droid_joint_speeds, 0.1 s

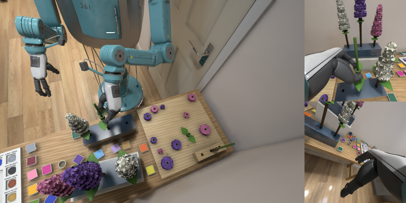R joints 13 3 -16 131 -5 -104 15, 416 -162 171, 0 0 -100, 100 0 0, 96, tips 15 -12 123, 21 106 124, 4 106 125. L joints 41 17 -38 107 5 -89 91, 568 103 232, 36 -45 -82, -77 -63 0, 13, tips 15 -27 124, 15 -64 126, 7 -45 62. Torso joints 407. Base. Camera 751 249 761, -45 6 -89, -7 99 10

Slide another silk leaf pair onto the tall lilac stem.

[0.00, 0.00, 0.00, 0.00, 0.00, 0.00, 0.00, 0.00, 0.000, 0.000, 0.000, 0.000, 0.000, 0.000, 0.000, 0.000, 0.000, 0.03, 0.02, 0.03, 0.04, 0.04, -0.05, -0.03, 0.86, 0.000, 0.000, 0.000, 0.000, 0.000, 0.000, 0.000, 0.000, 0.000, 0.000, 0.000, 0.000, 0.00]
